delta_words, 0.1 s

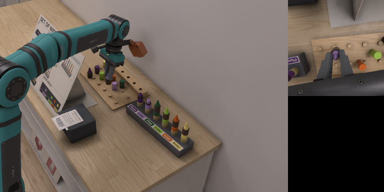R -112 851 1118, -16 98 -14, -66 0 75, 17. Base. Camera 971, 3 65 76, 100 -5 0

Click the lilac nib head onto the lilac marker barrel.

R right 17 up 45 near 31 ccw 10 close 17 B500500500
